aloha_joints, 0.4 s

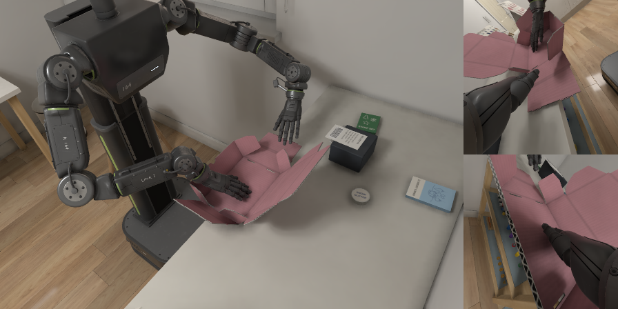R joints 27 33 -60 108 23 -60 28, 443 -53 791, -1 -1 -100, 82 57 -1, 26, tips 47 87 62, 22 121 81, 5 130 84, -14 122 81, -33 103 71. L joints 29 54 -38 87 90 -65 -62, 486 286 837, 0 2 -100, -31 95 2, 25, tips 46 -87 62, 23 -121 81, 4 -129 85, -14 -119 85, -33 -103 71. Torso joints 755. Base. Camera 954 -533 1665, -48 52 -71, 79 60 -9
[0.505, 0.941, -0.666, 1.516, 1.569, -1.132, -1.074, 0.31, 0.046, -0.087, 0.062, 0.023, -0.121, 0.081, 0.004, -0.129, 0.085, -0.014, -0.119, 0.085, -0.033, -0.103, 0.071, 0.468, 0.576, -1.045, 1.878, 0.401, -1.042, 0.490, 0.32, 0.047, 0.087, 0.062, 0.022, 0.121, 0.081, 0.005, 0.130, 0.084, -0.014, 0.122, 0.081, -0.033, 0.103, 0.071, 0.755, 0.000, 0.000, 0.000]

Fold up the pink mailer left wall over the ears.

[-0.040, 1.284, -0.530, 1.908, 1.650, -0.592, -0.893, 0.31, 0.047, -0.087, 0.062, 0.023, -0.121, 0.081, 0.004, -0.129, 0.085, -0.014, -0.121, 0.082, -0.033, -0.103, 0.071, 0.498, 0.554, -1.068, 1.829, 0.465, -1.080, 0.450, 0.13, 0.047, 0.087, 0.062, 0.022, 0.121, 0.081, 0.014, 0.105, 0.103, -0.015, 0.121, 0.082, -0.033, 0.103, 0.071, 0.754, 0.000, 0.000, 0.000]
